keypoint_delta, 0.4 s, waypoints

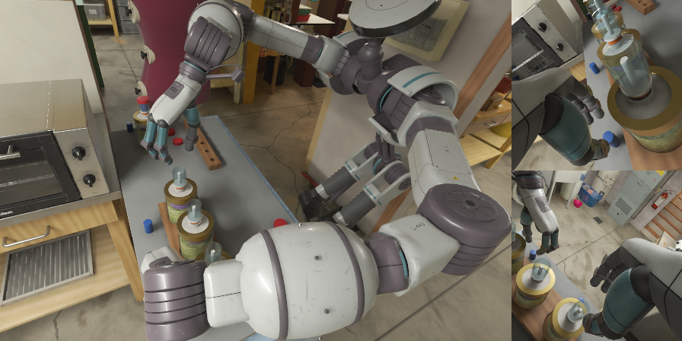R -146 402 526, 1 100 -1, -68 -1 -74, 47, tips 22 24 153, 34 91 155, 9 92 155. L -112 575 261, 0 100 0, 60 0 -80, 36, tips 22 -30 153, 34 -86 155, 9 -86 154. Camera 673, 7 64 76, 99 -11 0

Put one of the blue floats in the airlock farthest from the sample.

R501500501502499502496499496t500500500i500500500m500500500 L500523502497500503503500496t500500500i500500500m500500501
